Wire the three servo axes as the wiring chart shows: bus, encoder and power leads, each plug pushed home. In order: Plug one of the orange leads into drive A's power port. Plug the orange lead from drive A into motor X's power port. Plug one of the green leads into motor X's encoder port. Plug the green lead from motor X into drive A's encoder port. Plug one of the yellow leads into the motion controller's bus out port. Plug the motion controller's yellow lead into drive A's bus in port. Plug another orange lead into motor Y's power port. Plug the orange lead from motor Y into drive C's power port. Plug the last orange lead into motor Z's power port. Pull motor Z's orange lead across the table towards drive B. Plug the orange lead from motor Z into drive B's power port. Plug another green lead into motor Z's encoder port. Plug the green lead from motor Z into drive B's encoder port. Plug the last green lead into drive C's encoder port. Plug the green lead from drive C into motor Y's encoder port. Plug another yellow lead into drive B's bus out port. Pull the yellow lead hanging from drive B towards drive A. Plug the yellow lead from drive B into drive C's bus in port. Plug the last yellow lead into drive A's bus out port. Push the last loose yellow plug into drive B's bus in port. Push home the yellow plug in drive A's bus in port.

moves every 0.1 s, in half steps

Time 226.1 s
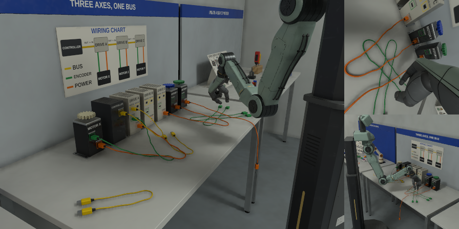C519 R572604621551582525419537545010t520535648i521577650m508552590r487549580e596582525

R558508451506568525500
R558508451508568524500
R558508453509566522500
R554510456512560519500
R547510458512554515500
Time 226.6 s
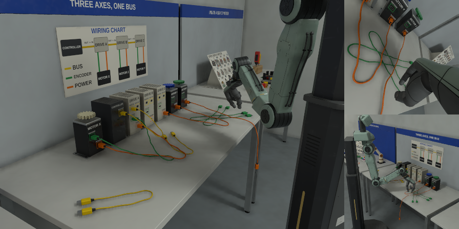C519 R589607606536593501462514591010t520535648i521577650m508552590r487549580e604587506

R539510463510546512500
R533512467511540510500
R529512474511532506500
R523512479509526505500
R516514485507520505500
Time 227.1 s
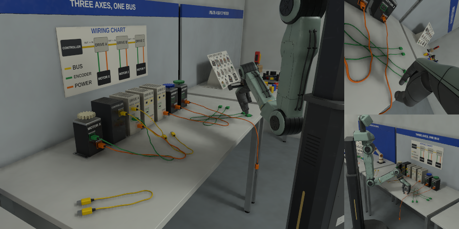C519 R597610597525597499496502600010t520535648i521577650m508552590r487549580e608588491

R510516489504512501500
R505510493503506499500
hold
R500500500500500500500
hold
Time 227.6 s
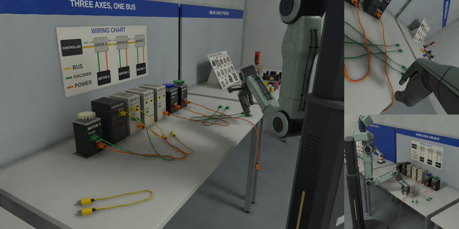C519 R599613595525597500502500600010t520535648i521577650m508552590r487549580e609588488

R502502501
R504508501500508500500
R506516502500518500500
R506522502500522500500
R506526502498522499500
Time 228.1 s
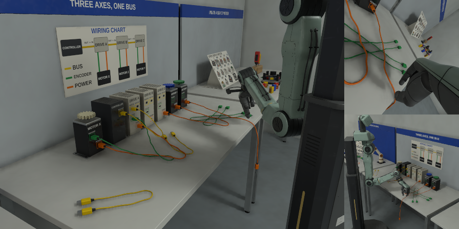C519 R600616596524597497514500599010t520535648i521577650m508552590r487549580e609588489

R504528501498518499500
R504528501500512500500
R503524499500506500500
R503516499500504500500
R500508500
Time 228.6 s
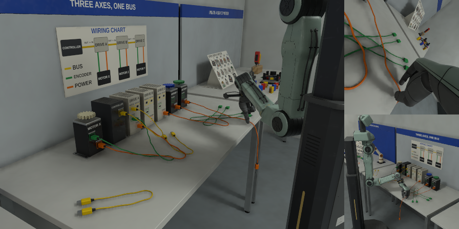C519 R601623596524597493524501597010t520535648i521577650m508552590r487549580e608588490

R500502500
hold
hold
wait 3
R501500503
hold
